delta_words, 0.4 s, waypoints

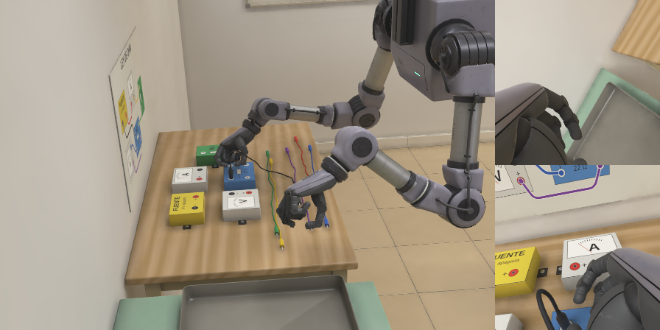R -100 848 1798, -5 74 -67, -95 17 26, 12, tips 16 28 108, 23 65 109, 5 43 73, -11 40 65, -27 38 59. L 73 710 1175, -15 90 -41, 99 12 -10, 10, tips 16 -29 108, 22 -64 110, 5 -44 74, -11 -40 66, -27 -38 60. Base. Camera 918, -2 42 91, 100 6 0

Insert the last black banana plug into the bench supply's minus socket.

R right 23 up 71 away 35 tipaway 22 ccw 6 tipleft 7 close 1t500500500i501500500m500500501r500500501l500500500 L right 0t500500499i500501500m500500500r500500500l500500500 B500500500
